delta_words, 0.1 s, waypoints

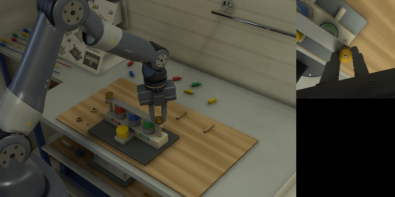R -30 877 1143, 1 100 0, 98 -1 18, 24. Base. Camera 1768, -4 57 82, 100 7 0

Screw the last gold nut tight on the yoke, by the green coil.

R up 1 away 1 cw 2 close 24 B500500500
